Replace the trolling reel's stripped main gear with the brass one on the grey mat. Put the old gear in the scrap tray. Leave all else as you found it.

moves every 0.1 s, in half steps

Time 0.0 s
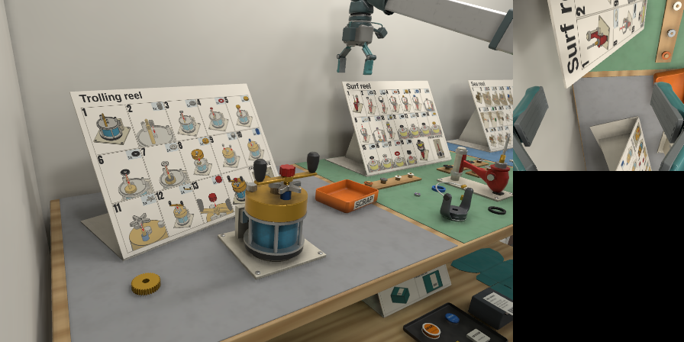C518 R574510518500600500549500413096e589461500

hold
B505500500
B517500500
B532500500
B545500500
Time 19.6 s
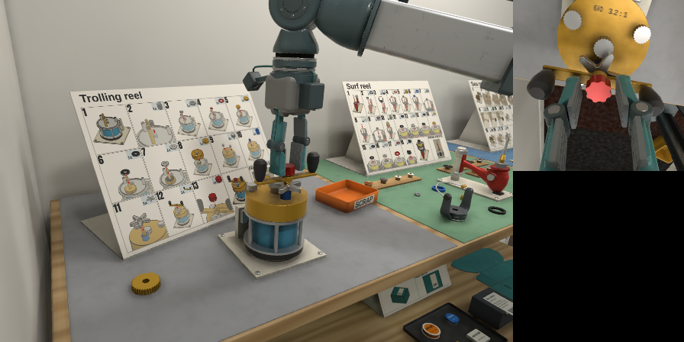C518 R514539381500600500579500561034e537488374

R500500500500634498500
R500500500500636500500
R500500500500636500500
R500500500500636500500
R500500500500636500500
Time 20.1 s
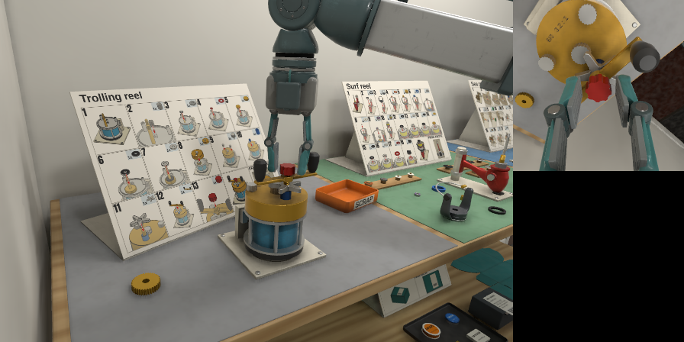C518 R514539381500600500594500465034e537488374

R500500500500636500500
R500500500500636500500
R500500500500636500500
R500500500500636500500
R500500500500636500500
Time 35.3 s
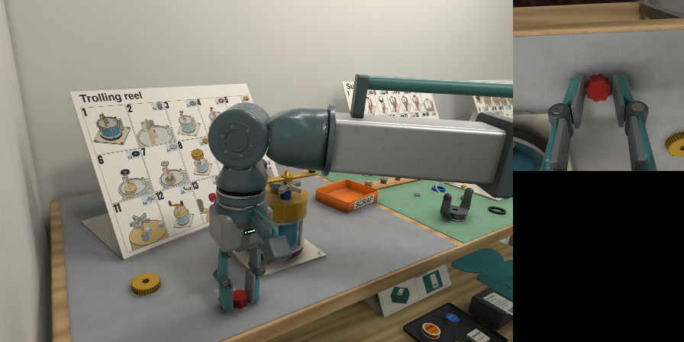C518 R497579352500600500413500451033e521522348

hold
hold
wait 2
R500492500
R500482500
R500464500
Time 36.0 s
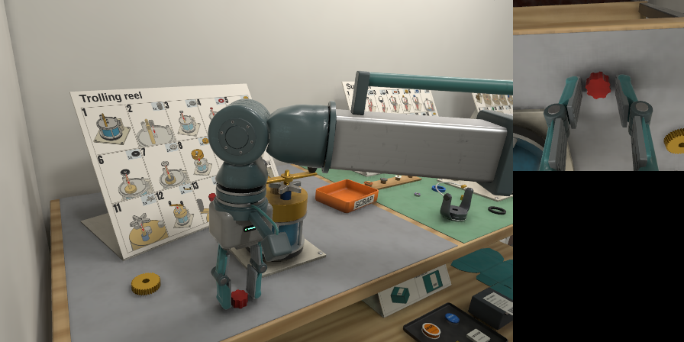C518 R497577352500600500413500451034e521521348

R500446500
R500424500
R500406500
R500396500
R502392502500498500500
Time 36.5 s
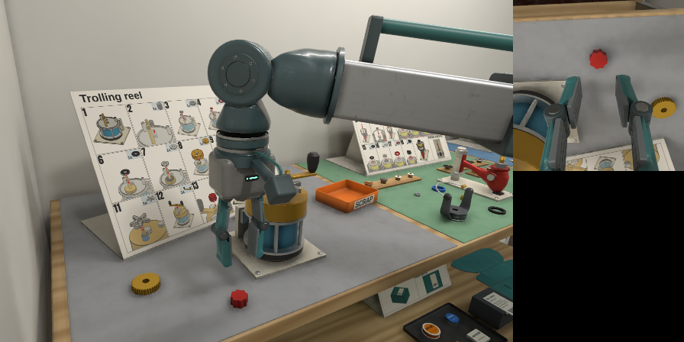C518 R497558352500600500413500451034e521506348

R504392504500492500500
R507392513500482500500
R517392530500456500500
R527396549500428500500
R539408566500398498500
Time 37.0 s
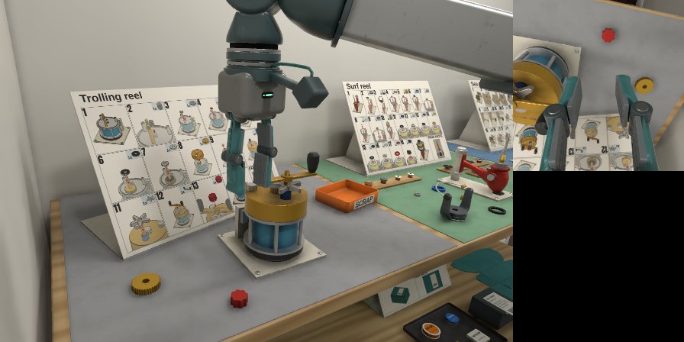C518 R500535357499600500432500427034e523486352

R546424577500380498500
R550452584500372498500
R550478586500370500500
R548504581500376500500
R543520573500388500500
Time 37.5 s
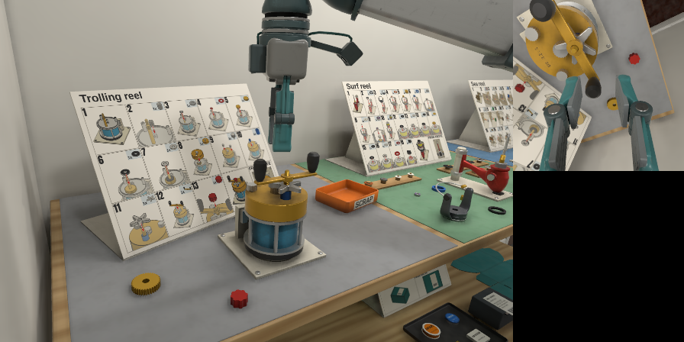C518 R511528375500600499518499402034e533477367

R531542553502416500500
R521558534502444500500
R510562517
R503552506500488500500
R500538502
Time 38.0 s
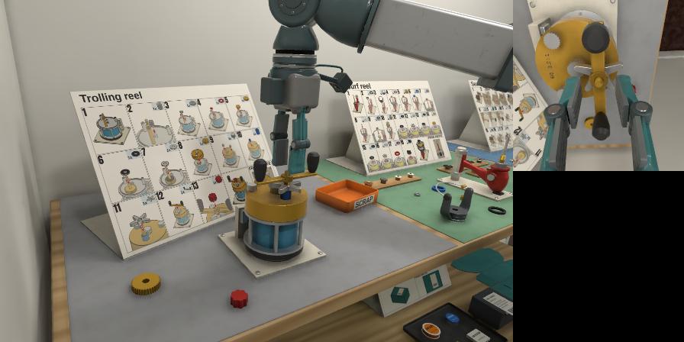C518 R514539381500600500549500413034e537487374

R500528500
R500518500
R500514500
hold
R500504500500500500476
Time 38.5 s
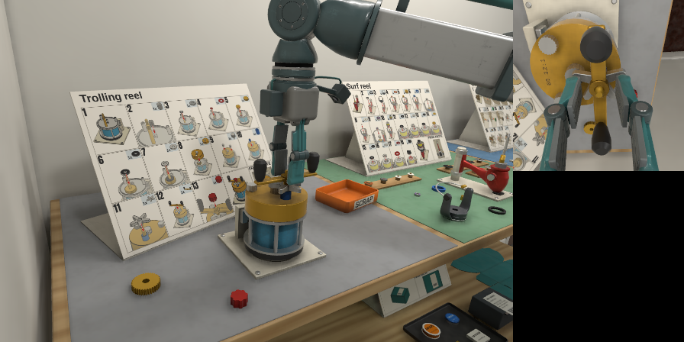C518 R514542381500600500549500413034e537491374

hold
hold
hold
R500500500
hold
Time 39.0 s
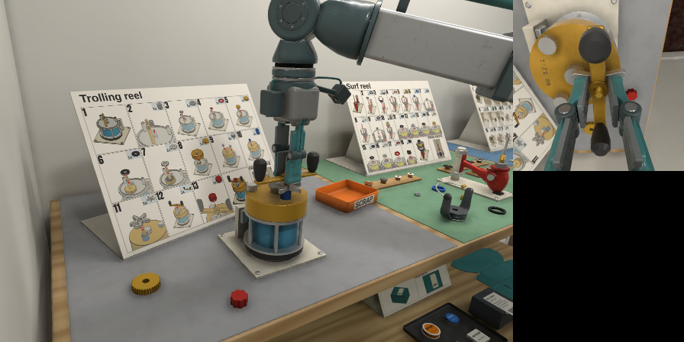C518 R514542381500600500549500413019e537491374

hold
hold
R500492500
R500482500
R500464500
R500452500
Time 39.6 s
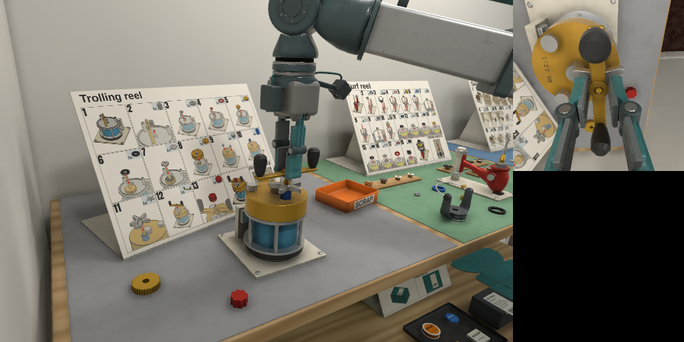C518 R514540381500600500549500413019e537488374

R496454500500506500500
R488462497500514500500
R469480491500540500500
R445492486500568500500
R420508480500598500500
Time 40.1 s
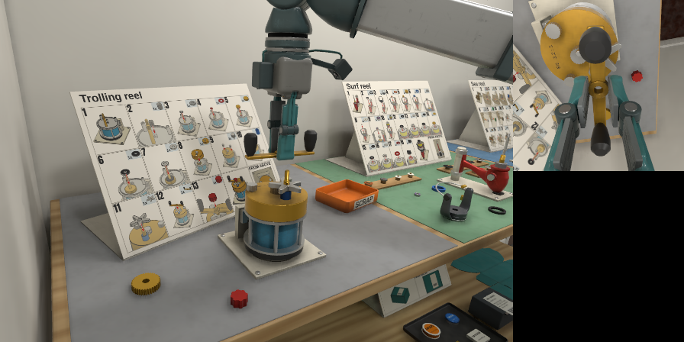C518 R510533380500600500530500405019e533482373

R404524476500620500500
R394554475500632500500
R394582473500634500500
R398600475500628500500
R410608477500614500500
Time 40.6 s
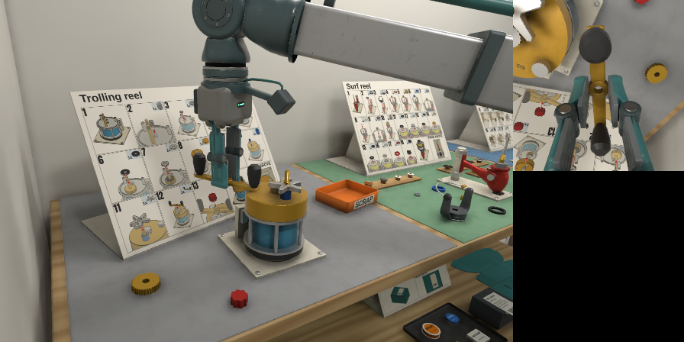C518 R488545375501600500441501419019e511492369

R433610483500586502500
R459610488500556502500
R480604496500528502500
R492592499
R498576500
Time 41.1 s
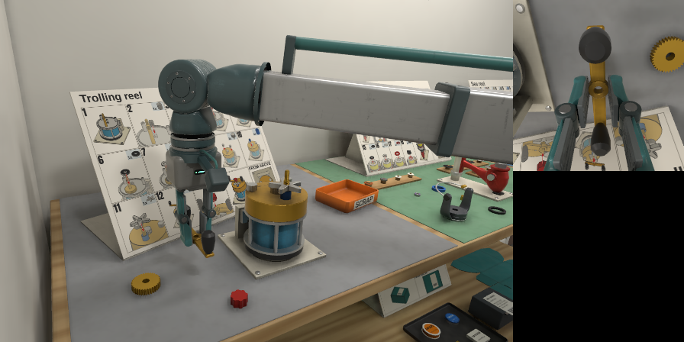C518 R478568372500600500413500450019e502513367

R500558500
R502540500
R502528500
R500520500
R500512500
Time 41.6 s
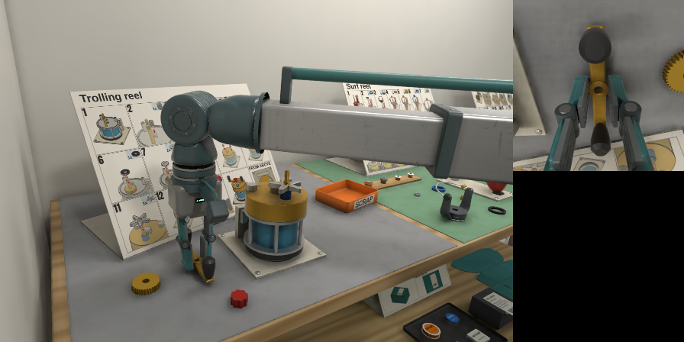C518 R478578372500600500413500450019e503521367

R500506500
R500504500500502500515
hold
hold
hold
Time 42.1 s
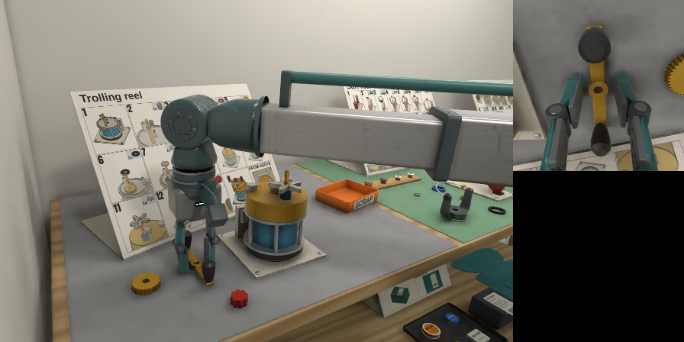C518 R478579372500600500413500451034e503522367

hold
hold
R500492500
R500480500
R500460500
R500440500500500500533
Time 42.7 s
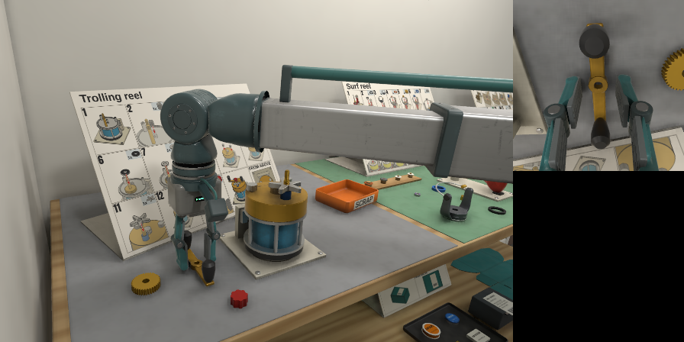C518 R478576372500600500413500451034e503519367

R500418500
R504402500500502500500
R518392504500514500500
R537390510500530500500
R567392517500552500500
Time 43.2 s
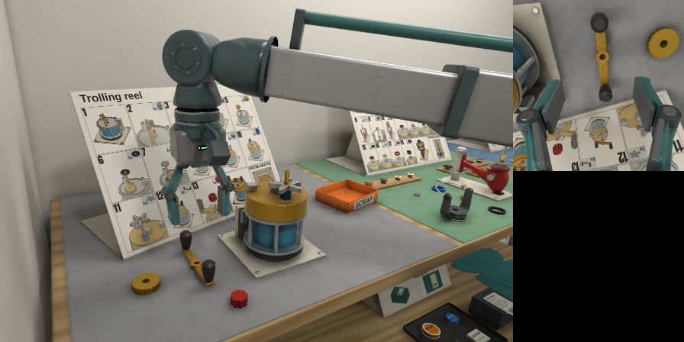C518 R481555373500600500409500458067e505501367

R592394524500574500500
R610400527500590500500
R618410528500598500500
R616440528500602498500
R604474525498606498500
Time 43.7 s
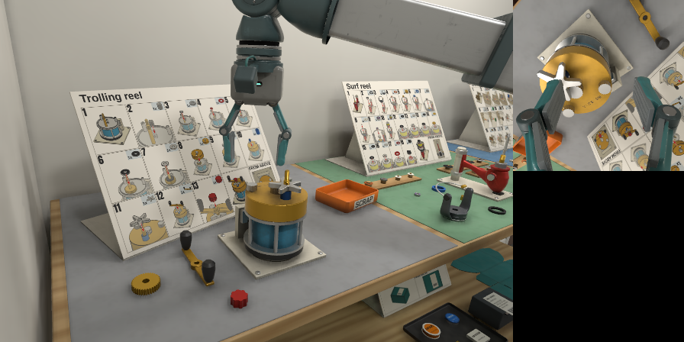C518 R503535379499600500402499521067e527484372

R577516518498608500500
R547546511500606500500
R522556504500592498500
R508552503500576498500
R502540502500550500500
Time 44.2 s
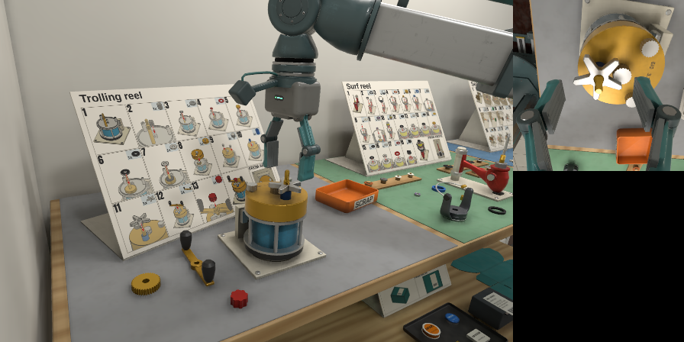C518 R514542381500600500441500581067e537490374

R500530500500528500500
R500520500
R500514500
R500510500
hold
